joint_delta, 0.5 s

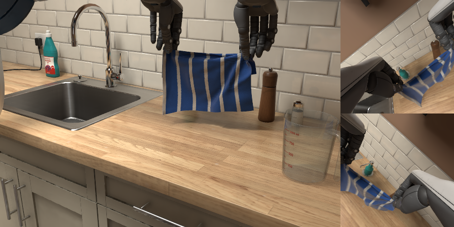R joints -39 130 26 105 95 -30 32, 774 -368 1159, 1 0 -100, 97 25 1, 0, tips 16 56 177, 28 73 179, 5 74 180, -18 70 173, -39 72 155. L joints 89 10 -82 98 51 -98 89, 729 -135 1160, 2 0 -100, -99 -12 -2, 0, tips 23 -62 177, 32 -76 180, 6 -72 179, -18 -70 173, -39 -73 155. Torso joints 451. Camera -228 -779 1347, 78 52 -33, 56 -83 0

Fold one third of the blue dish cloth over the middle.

R501500500500500500500500t510542481i500476489m502486493r500501500l500501500 L500500500501500499500500t504461480i495528488m500513493
